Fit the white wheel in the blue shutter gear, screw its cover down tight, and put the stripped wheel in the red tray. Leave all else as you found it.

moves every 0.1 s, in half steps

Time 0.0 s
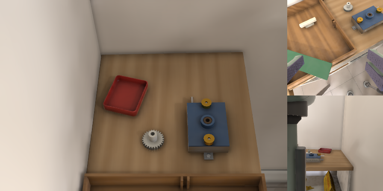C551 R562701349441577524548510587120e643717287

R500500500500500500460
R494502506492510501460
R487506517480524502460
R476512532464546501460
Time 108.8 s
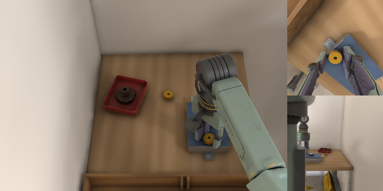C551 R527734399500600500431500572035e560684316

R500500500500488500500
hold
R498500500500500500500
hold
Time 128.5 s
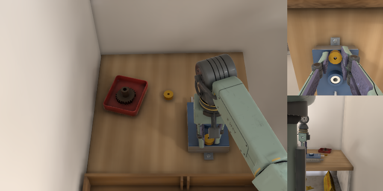C551 R526734399500600500400500503025e563679317

R500500500500600500500
R500500500500622500500
R500500500500620500500
R500500500500622500500e478542502
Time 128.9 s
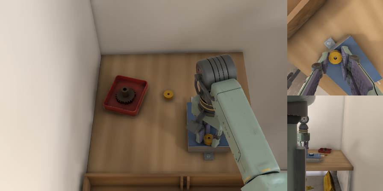C551 R526734399500600500432500574025e557690316

R500500500500622500500e488524501
R500500500500622500500e498504500
R500500500500622500500e498506500
R500500500500624500500e500500500
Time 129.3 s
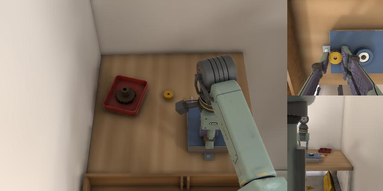C551 R526734399500600500515500599025e556693316

R500500500500622500500e498504500
R500500500500624500500e500500500
R500500500500622498500e502496500
R500500500500624498500e498502502
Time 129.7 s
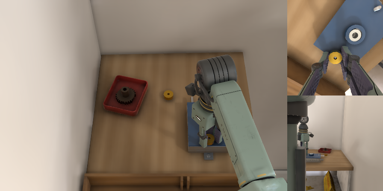C551 R526734399500600500586500551025e556693316

R500502500500626500500e500500500
R502502500500624500500e498504500
R502502500500622500500e500500500
R502502500500624500500e500500500
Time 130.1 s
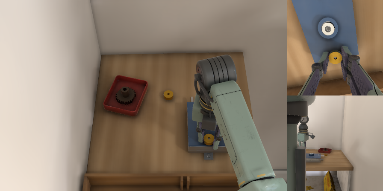C551 R526734399500600500593500464025e556693316

R502502500500622500500e498502502
R502502500500622500500e502498500
R502502500500624500500e498506500
R502502500500624500500e500500500
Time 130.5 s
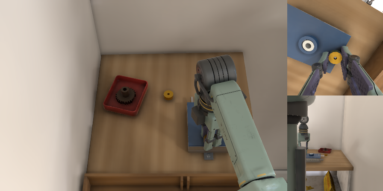C551 R526734399500600500531500405025e556694316

R502502500500620500500e504492500
R502502498500608500500e504494500
R502502498498596500500
R500500498498584500500
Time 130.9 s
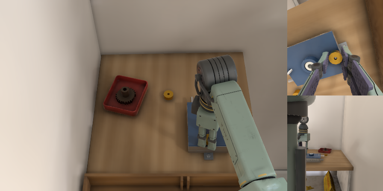C551 R527734399500600500455500411026e556694316

R500500500498570500500e492512503
R498500500500542500500
hold
hold
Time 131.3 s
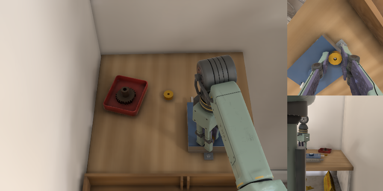C551 R527734399500600500429500429025e555696316

hold
R498500502500532500500e496508500
R498500502500558500500
R498500502500546500500
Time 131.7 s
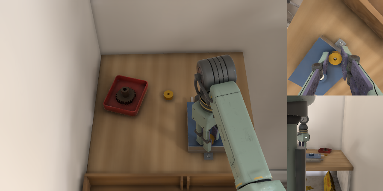C551 R527734399500600499417500444025e554697317

R498500502502522500500
hold
hold
R500500502500504500510
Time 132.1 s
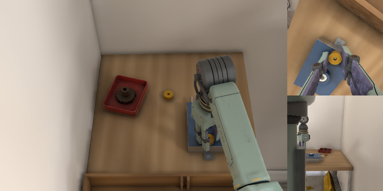C551 R527734399500600500413500451025e553698317

R500500502500504500509
hold
hold
R500500500500492502500
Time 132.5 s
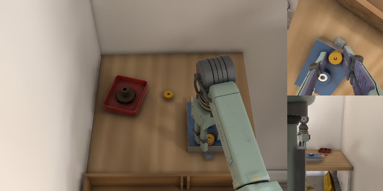C551 R527734399500600500412500452035e553699317

R500500500500456502500
R500500500500416500500
R500502500500396500500e524454494
R498502498500398500465
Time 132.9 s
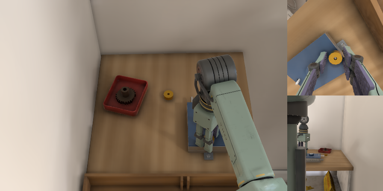C551 R526735399500600500446500416035e556692316

R500500500500430500500
R500500500500464500500
R500500500
hold
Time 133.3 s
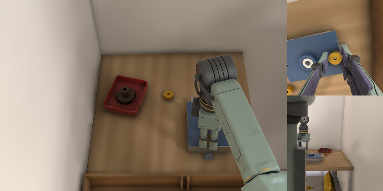C551 R526735399500600499477499403025e558688316

hold
hold
hold
R500500500502526500500
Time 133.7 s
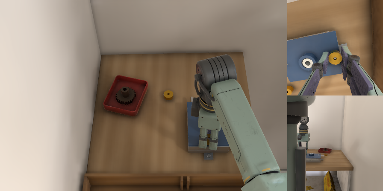C551 R526735399500600499477499403025e558688316

R500500500502550500500
R500498500500564500500
R502498498498558500500
R502498498500538500500
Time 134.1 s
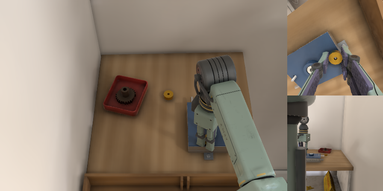C551 R526735399500600500443500417025e556694316

hold
hold
R500498498500502500515
hold
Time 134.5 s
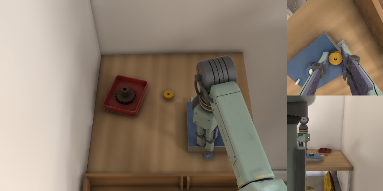C551 R527735399500600500438500421026e555695316

hold
hold
hold
hold
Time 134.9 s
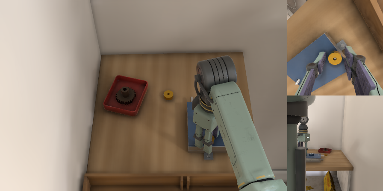C551 R527735399500600500438500422040e555695316

R500496502
R500482502
R498468502500494500503e505474508
R491464513500462500503
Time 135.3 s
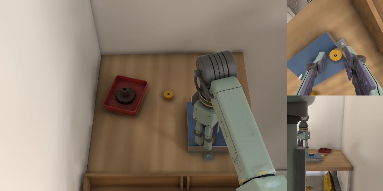C551 R526730400500600500441500419043e556692317

R484470527498428500500
R477480544500406500500
R470488553500400500500e478466550
R467496559500398500500e466484557
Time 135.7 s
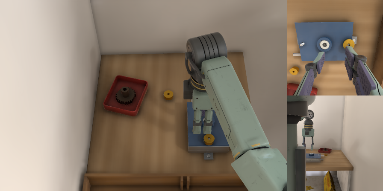C551 R521726409501600500505500400043e554682325

R463500563500396500500e461498561
R463500565500396502500e461506561
R463500565500396502500e465502563
R465500565500396502500e467502565
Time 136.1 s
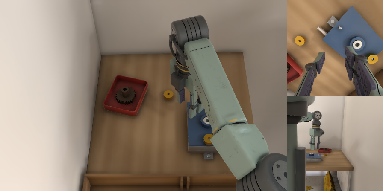C551 R514726421501600499565499424043e546682339

R463500567500394502500e471502566
R463502565500396502500e479494566
R465502561500398502500e477504564
R469504559500398502500e481506560
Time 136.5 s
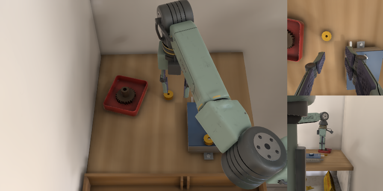C551 R506726436501600499600499500043e540682353

R470512555502400502500
R477516540500416502500
R488516521500438502500e494506521
R495510508502468502500e494512504
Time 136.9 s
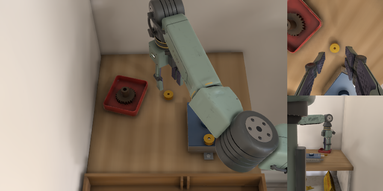C551 R502730444500600499585500552043e538682363

hold
R500500500
R500500500500500500500
hold
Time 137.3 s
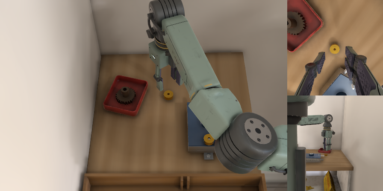C551 R502730444500600500585500553043e538683362

R500504500
R500526498
R500548498
R498560498
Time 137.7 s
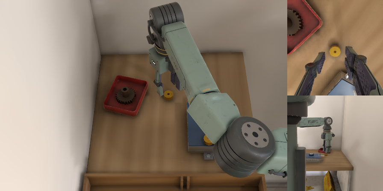C551 R502737444500600500585500553043e537685362

R500556500
R500538498
R500518498
R500506500
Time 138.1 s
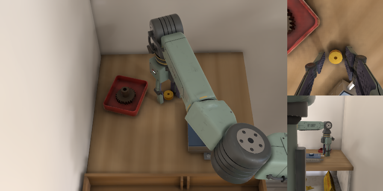C551 R501744443500600500585500553043e536689360

hold
hold
R500498500500500500460
R500498500500500500460
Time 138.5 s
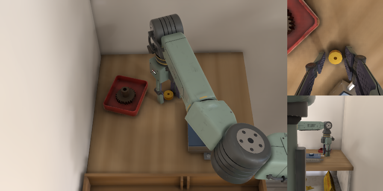C551 R501744443500600500585500553042e536689360

R500500500500500500460
R500500500500500500464
hold
hold
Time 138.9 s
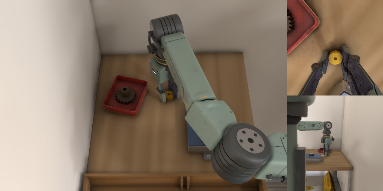C551 R501744443500600500585500553025e536689360

hold
hold
hold
hold
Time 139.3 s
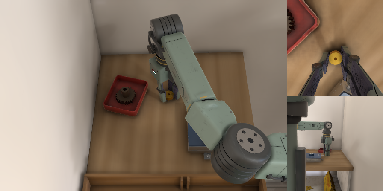C551 R501744443500600500585500553025e536689360

R500484500
R500466500
R500452502
R502450500500494500500
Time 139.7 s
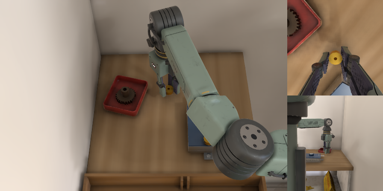C551 R501738444500600500585500553025e537687361

R504452498500464500500
R511456493500430500500e506486498
R521466486498410500500e507488487
R531476482498402500500e504498478
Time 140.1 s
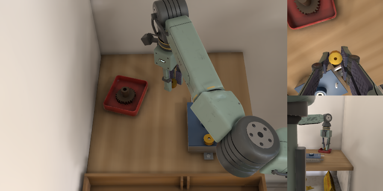C551 R505728442500600500547500588025e538683360

R536482477500400500500e510492469
R542490475500400500500e511494463
R548494472500400498500e513494461
R550498472500400498500e509506461
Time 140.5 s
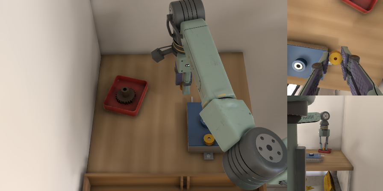C551 R513726437500600500486500599025e541681353

R550500470500400498500e513500461
R550504470500400498500e511506461
R546506472500398500500e515496465
R540512477500404500500e522484468
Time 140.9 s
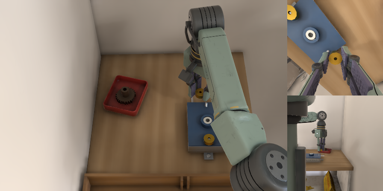C551 R523727431499600500424499565025e543682344

R529516484500418498500e516486479
R517518489500440498500e499512488
R506512496500466498500e492520495
hold
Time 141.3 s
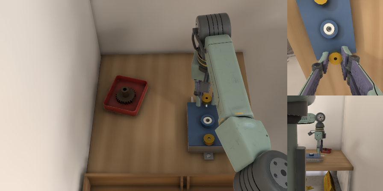C551 R527730428500600500403500524025e545682340

R500500500500498500500
R500500500
hold
R500500500
R500502500
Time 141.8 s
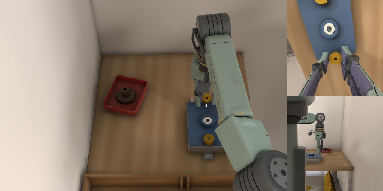C551 R527730428500600500403500524025e545682341

R500508500
R500514500
R500518500
R500520500
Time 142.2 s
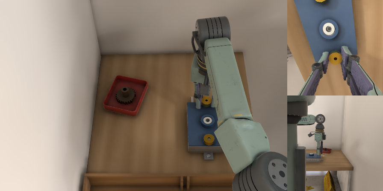C551 R527733428500600500403500524025e544683340

hold
R500504500
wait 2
R500504500500548500500
R500504500500596500500
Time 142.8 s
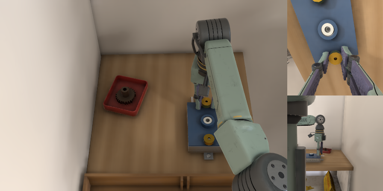C551 R527734428500600500404500527025e544685340

R500504500500616500500e476550506
R500504500500618500500
R500504500500620500500e490526503
R500504500500620500500e494514504
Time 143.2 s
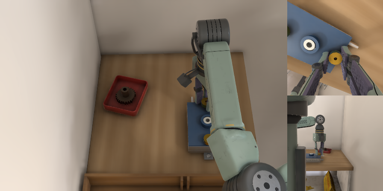C551 R527734428500600500465500594025e540693341

R502504500500620500500e500500500
R502504500500622500500e498504500
R502504500500618500500e502496500
R502504500500618500500e498504502
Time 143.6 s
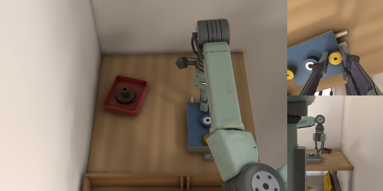C551 R527734428500600500548500588025e540693341

R502504500498622500500e500498500
R502504500498622500500e498504502
R502504500498620500500e502496500
R502504500498620500500e498502502
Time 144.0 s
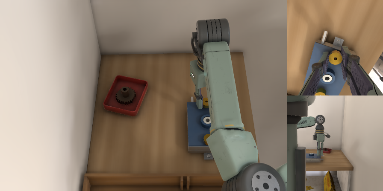C551 R527734428500600500598500521025e540693341

R502504500498622500500e500498500
R502504498498624500500e498504500
R502504498500620500500e504494498
R502504498500618500500e500502500
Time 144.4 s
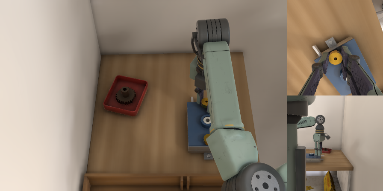C551 R527734428500600500579500438025e540693341

R502504498498620500500e502496500
R500504498498620500500e498504500
R500504498498620500500e498506500
R500504498500622500500e498504502
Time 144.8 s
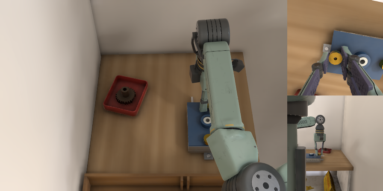C551 R527734428500600500504500400025e540694341

R500504498500620500500e500500500
R500504500498622500500e500500500
R498504500500618500500
R498504500500612500500
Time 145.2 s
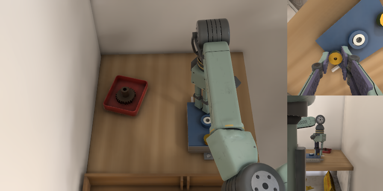C551 R527734428500600500434500425025e539695341

R498504500500572500500
R498504500500530500500
hold
hold
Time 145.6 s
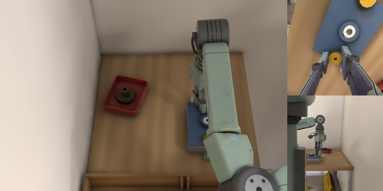C551 R527734428500600500409500459025e538698342

R498506500500500500510
hold
R498504500
hold
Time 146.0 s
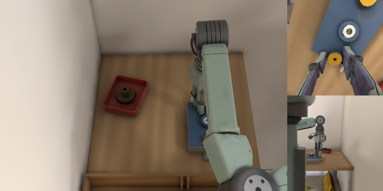C551 R527735428500600500409500459035e538699342

R500498500500492500500
R500500500500450500500e510474495
R500500500500406500500
R502498500500382500500
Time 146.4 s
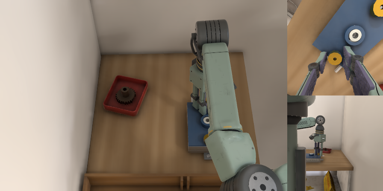C551 R527735428500600500421500438035e539694341

R500498500500376500500
R500500500500378500500
R500500500500374500500e514468497
R500500500500378500500e508482499
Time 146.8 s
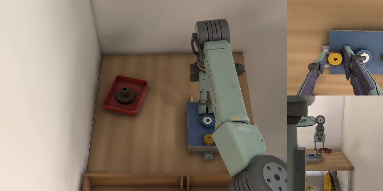C551 R527734428500600500510500400035e543686340

R500500500500376500500e500500500
R500500500500376500500e500500500
R500498500500378500500e498504500
R500498500500376500500e504494500
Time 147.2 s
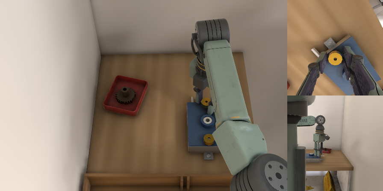C551 R527734428500600500584500446035e543685340

R500500500500376500500e502498500
R500500500500376500500e500500500
R500500500500376500500e500498500
R500500500500376500500e498502500
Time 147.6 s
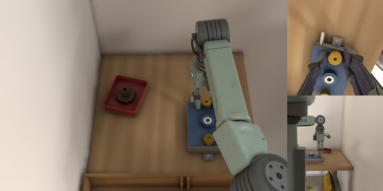C551 R527734428500600500595500532035e544685340

R500500500500376500500e502496500
R500500500500378500500e498504502
R500498500498378500500e500498502
R500498500500378500500e500500502
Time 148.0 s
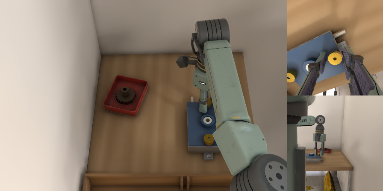C551 R527734428500600500535500594035e544685340

R500500500500374500500e498504500
R500500500500376500500e500500500
R500500500500386500465e496506500
R500500500500426500500e494512500
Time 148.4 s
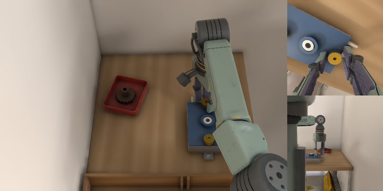C551 R527734428500600500449500586035e543685340

hold
R500500500
hold
R498500502500500500500
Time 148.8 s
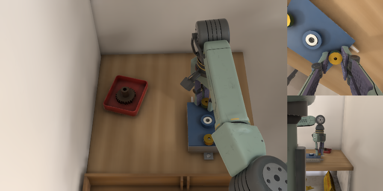C551 R527734428500600500439500579025e543686340

hold
hold
R498500502500510502500
R498500502500550502500
